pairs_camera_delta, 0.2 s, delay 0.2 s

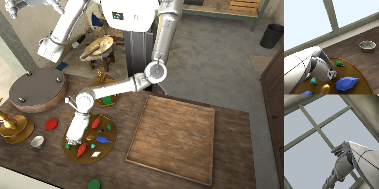R -299 -252 493, 44 77 -47, -85 19 -49, 104, tips 9 -10 133, 25 112 135, 7 113 135, -11 113 131. L -321 216 828, -22 59 78, 19 -75 63, 1, tips 17 -39 134, 17 -64 135, 7 -48 68, -11 -47 60. Base. Camera 806, -2 -63 -77

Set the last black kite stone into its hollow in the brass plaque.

R: position x=+0 y=+0 z=+0 rotation rx=+0.0 ry=+0.0 rz=+0.0 | L: position x=+0 y=+8 z=+11 rotation rx=-0.1 ry=+1.1 rz=+0.3 grip=-1 thumb thumb_x=+0 thumb_y=-15 thumb_z=-5 index index_x=+2 index_y=+14 index_z=-5 middle middle_x=+0 middle_y=+0 middle_z=+0 ring ring_x=+0 ring_y=+0 ring_z=+0 | base forward=+0 left=+0 turn_left=+0.0
